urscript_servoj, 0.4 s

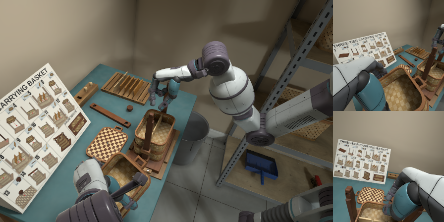R joints 28 13 -8 130 14 -98 38, 610 -140 240, 12 32 -94, 97 -23 5, 3, tips 21 41 154, 24 75 155, 9 55 93. L joints 88 65 -90 109 94 -36 21, 631 184 214, -21 -42 -88, -90 44 0, 119, tips 23 25 147, 30 -116 154, 5 -115 154. Torso joints 542. Base. Camera 487 456 795, 10 -71 -69, -95 -28 15
servoj([0.4903, 0.2216, -0.1467, 2.2676, 0.2383, -1.7132, 0.6666]) # right
rq_move(249) # right
set_thumb([0.021, 0.041, 0.154]) # right
set_index([0.024, 0.075, 0.155]) # right
set_middle([0.009, 0.055, 0.093]) # right
servoj([1.5275, 1.1304, -1.5735, 1.9077, 1.6438, -0.6203, 0.3592]) # left
rq_move(0) # left
set_thumb([0.023, 0.025, 0.147]) # left
set_index([0.030, -0.116, 0.154]) # left
set_middle([0.005, -0.115, 0.154]) # left
set_torso([0.542])
set_base([0.000, 0.000, 0.0000])

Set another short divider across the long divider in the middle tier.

servoj([0.6188, 0.2904, -0.1271, 2.1420, 0.2750, -1.7253, 0.6010]) # right
set_thumb([0.021, 0.042, 0.154]) # right
servoj([1.5294, 1.1319, -1.5723, 1.9096, 1.6441, -0.6220, 0.3600]) # left
rq_move(31) # left
set_thumb([0.021, 0.020, 0.149]) # left
set_index([0.029, -0.111, 0.154]) # left
set_middle([0.006, -0.104, 0.153]) # left
set_base([0.000, 0.000, 0.0002])
